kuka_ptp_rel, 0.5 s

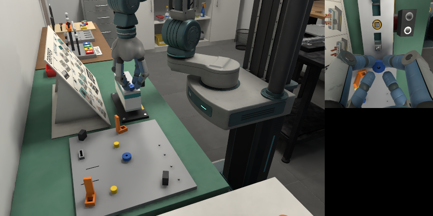R joints 50 -75 -8 130 0 59 -107, 401 -17 986, -1 0 -100, -66 75 0, 27, tips 0 -23 158, 23 0 158, 0 24 157, -24 0 157. Torso joints 591. Base. Camera 576 738 1359, -30 -79 -53, -93 36 -1

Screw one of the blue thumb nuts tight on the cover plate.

PTP_REL {A1 -2.59, A2 2.94, A3 -1.08, A4 2.10, A5 0.04, A6 -1.01, A7 26.34}
GRIP(5.5)
SET_thumb({thumb_x 0.0, thumb_y 13.8, thumb_z -7.3})
SET_index({index_x -20.2, index_y 0.0, index_z -11.5})
SET_middle({middle_x 0.0, middle_y -20.3, middle_z -11.3})
SET_ring({ring_x 19.4, ring_y 0.0, ring_z -10.6})
